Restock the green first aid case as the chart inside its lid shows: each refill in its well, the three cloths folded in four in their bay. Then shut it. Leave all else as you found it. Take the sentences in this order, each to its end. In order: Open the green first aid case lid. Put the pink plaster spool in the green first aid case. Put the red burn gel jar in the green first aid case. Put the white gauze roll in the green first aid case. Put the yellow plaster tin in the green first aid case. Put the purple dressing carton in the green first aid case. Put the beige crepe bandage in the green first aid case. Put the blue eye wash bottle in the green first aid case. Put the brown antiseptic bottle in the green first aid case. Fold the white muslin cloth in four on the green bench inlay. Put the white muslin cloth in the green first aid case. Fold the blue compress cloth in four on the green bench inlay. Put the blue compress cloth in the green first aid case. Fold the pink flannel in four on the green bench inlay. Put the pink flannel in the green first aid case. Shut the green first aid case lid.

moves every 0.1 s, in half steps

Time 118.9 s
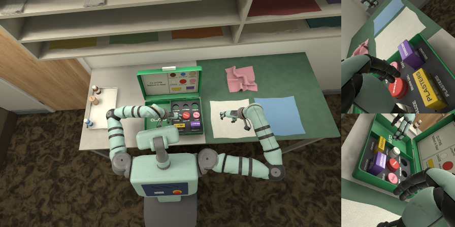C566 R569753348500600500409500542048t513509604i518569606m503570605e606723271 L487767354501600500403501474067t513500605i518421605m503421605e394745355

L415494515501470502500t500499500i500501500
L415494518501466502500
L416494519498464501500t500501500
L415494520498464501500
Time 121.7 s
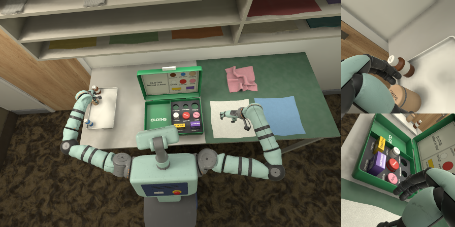C566 R569753348500600500409500542048t513509604i518569606m503570605e606723271 L350767401501600500540499408060t513497605i518425605m503424605e347732307

L446502526501482502500
L459504520501488502500
L469506513501492502500
L481510506
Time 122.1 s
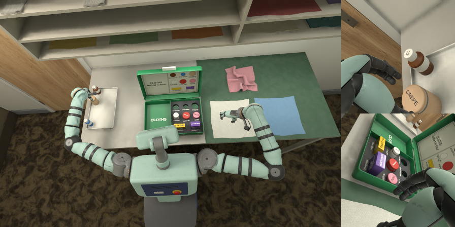C566 R569753348500600500409500542048t513509604i518569606m503570605e606723271 L339769406501600500549499413060t513497605i518425605m503424605e348735312

L491518502501498502500
L494532500
L497542497
L499538498
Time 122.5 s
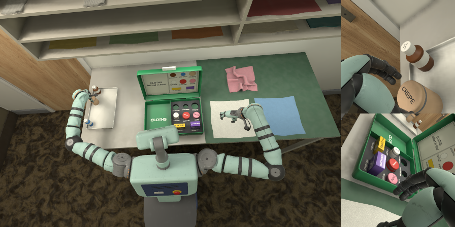C566 R569753348500600500409500542048t513509604i518569606m503570605e606723271 L338776406500600500550500413060t513497605i518425605m503424605e348738311

L499528498
L500514497
hold
hold
hold
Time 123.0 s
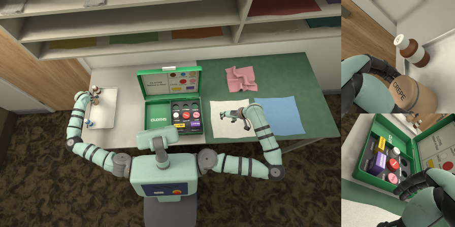C566 R569753348500600500409500542048t513509604i518569606m503570605e606723271 L337780406500600500550500413060t513497605i518425605m503424605e348739311

hold
L503496497
hold
hold
L502496499
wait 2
Lt500495500i500505500m500505500
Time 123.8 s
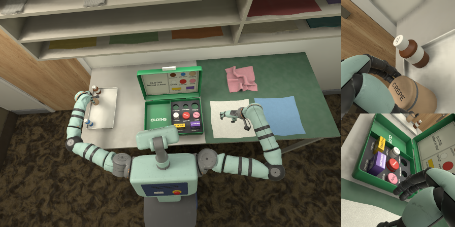C566 R569753348500600500409500542048t513509604i518569606m503570605e606723271 L338780407500600500550500413060t513497605i518425605m503424605e348739311

hold
Li500505500m500505500
Lt500496500i500505500m500505500
Lt500496500i500505500m500505500
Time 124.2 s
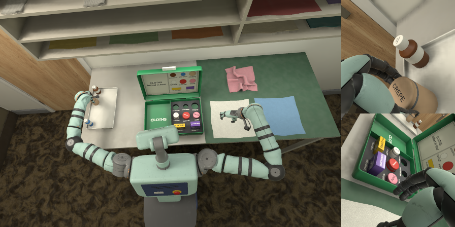C566 R569753348500600500409500542048t513509604i518569606m503570605e606723271 L338780407500600500550500413049t513492605i518430605m504430605e348739311

Lt500496500i500505500m500505500
Lt500496500i500505500m500505500
Lt500501500i501500500m500505500
Lt500495500i500502500m500501500
Lt500489499i500505499m500501499
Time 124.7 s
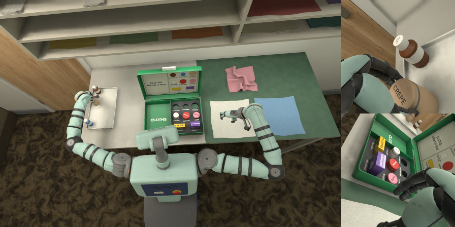C566 R569753348500600500409500542048t513509604i518569606m503570605e606723271 L338780407500600500550500413044t513491605i518434605m504435606e348739311

Lt501484498i499509499m500502499
Lm500504499
Lt501485498i500510499m500506499
Lt501486498
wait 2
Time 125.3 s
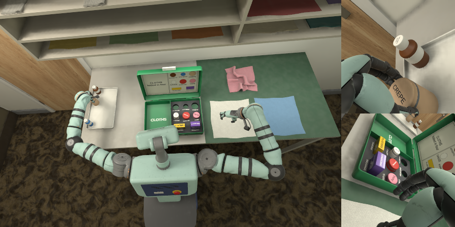C566 R569753348500600500409500542048t513509604i518569606m503570605e606723271 L338780407500600500550500413041t513489604i518435606m503434605e348739311

L500474497
L502448496
L502426496
L505416496
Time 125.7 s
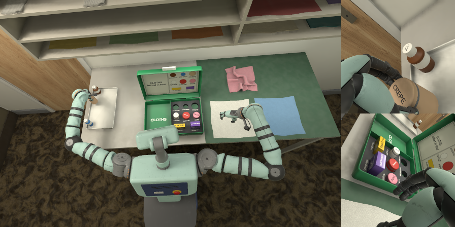C566 R569753348500600500409500542048t513509604i518569606m503570605e606723271 L338771406500600500550500413041t513489604i518435606m503434605e348736312

L508434493
L509462492
L506484495
L502494496
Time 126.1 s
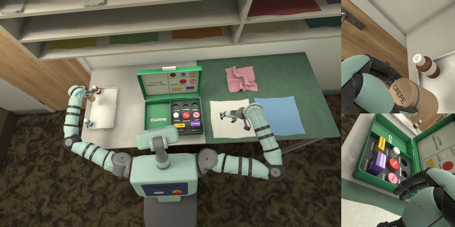C566 R569753348500600500409500542048t513509604i518569606m503570605e606723271 L340761405500600500550500413041t513489604i518435606m503434605e349733312

hold
hold
L518492487500504500500
L536488474500506500500
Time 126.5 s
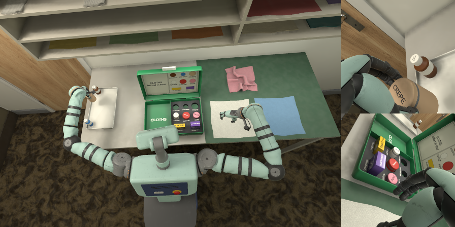C566 R569753349500600500409500542048t513509604i518569606m503570605e606723271 L342761404500600500549500413041t513489604i518435606m503434605e348733311

L547484465500508500500
L557484459500510500500
L569488454499510498500
L576488450499512498500
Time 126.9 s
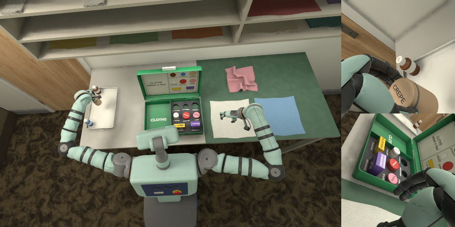C566 R569753348500600500409500542048t513509604i518569606m503570605e606723271 L356758395499600500542500409041t513489604i518435606m503434605e347728303

L583488450499514498500
L589490447499516498500
L593492446499518498500
L596492446500518497500
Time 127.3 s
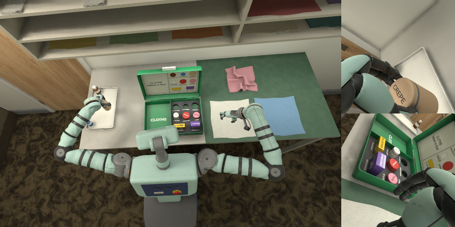C566 R569753348500600500409500542048t513509604i518569606m503570605e606723271 L376757384499600501530501405041t513489604i518435606m503434605e346723296

L600492451500518497500
L600492454499518498500
L600494459499516498500
L598496466499516498500e509516553
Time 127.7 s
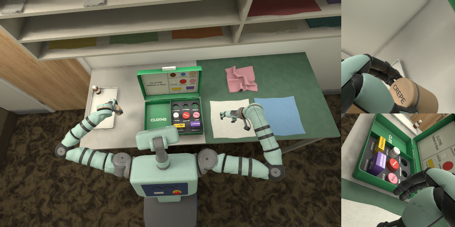C566 R569753348500600500409500542048t513509604i518569606m503570605e606723271 L398756374499600501518501402041t513489604i518435606m503434605e347723299

L594496477499518498500
L590494486499516498500
L586496492499516498500
L585498498499516498500
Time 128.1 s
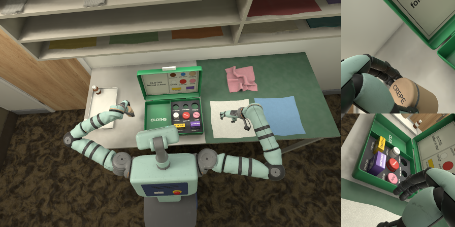C566 R569753349500600500409500542048t513509604i518569606m503570605e606723271 L418756372500600500506500400041t513489604i518435606m503434605e351727315

L589496505500516500500
L592496508500516500500
L596498510500516497500
L600498512500518497500
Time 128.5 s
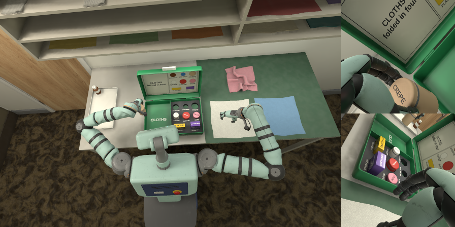C566 R569753349500600500409500542048t513509604i518569606m503570605e606723271 L439756374500600499494499400041t513489604i518435606m503434605e363728334

L601498513502520499500
L602498515502520499500e581516567
L604498516502518499500e588520562
L604498519502518499500e590520552
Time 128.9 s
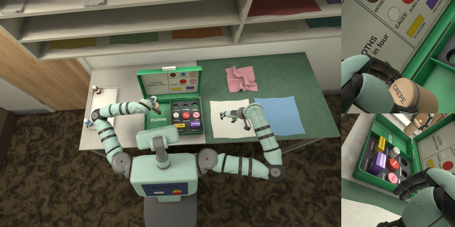C566 R569753349500600500409500542048t513509604i518569606m503570605e606723271 L462757378499600500479499402041t513489604i518435606m503434605e382730349

L604498519500520497500e590520544
L601498519500520497500e588522535
L598500519503518497500e587526528
L596498520503518497500e588524519
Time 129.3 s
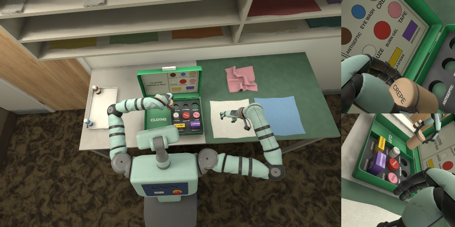C566 R569753349500600500409500542048t513509604i518569606m503570605e606723271 L485757383499600500465499406041t513489604i518435606m503435605e403733357

L592500518502518496500e585524514
L587500518502516496500e580522507
L582500519503514497500e579520503
L577498519503514497500
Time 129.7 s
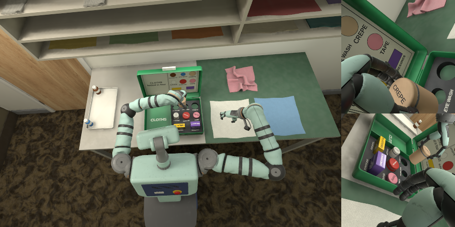C566 R569753349500600500409500542048t513509604i518569606m503570605e606723271 L505758387499600500454499411041t513489604i518435606m503435605e422736359

L570500517500512497500
L561500513502510499500
L552500511503508497500
L543502510502508496500
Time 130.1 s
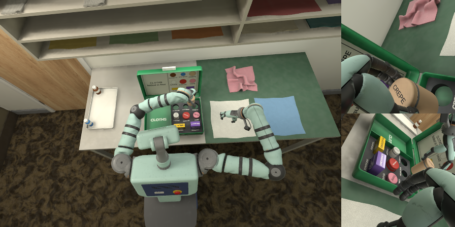C566 R569753348500600500409500542048t513509604i518569606m503570605e606723271 L519758390499600500448499415041t513489604i518435606m503434605e436737357

L535502510
L525506508502502499500
L515528503502502499500
L510550499
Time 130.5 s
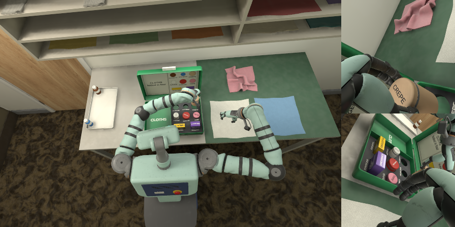C566 R569753348500600500409500542048t513509604i518569606m503570605e606723271 L525764391499600500445499416041t513489604i518435606m503434605e442739356

L504556499t500486498i498510498m501506499
L502548499
L499526498
L497506497
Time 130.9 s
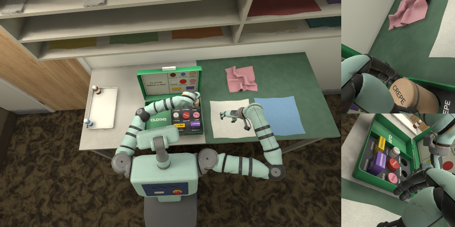C566 R569753349500600500409500542048t513509604i518569606m503570605e606723271 L526773391500600500445500416042t513489604i517435605m504435605e442745356

hold
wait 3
L496496498
hold
L496496498
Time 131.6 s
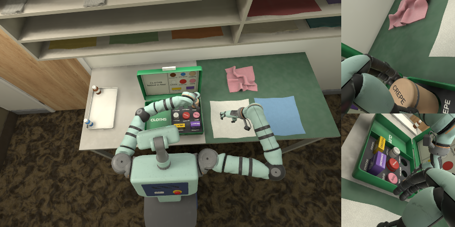C566 R569753348500600500409500542048t513509604i518569606m503570605e606723271 L526773391500600500446500416042t513489604i517435605m504435605e441745356

hold
L497496497
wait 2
L499498498
L499500498
L499504498
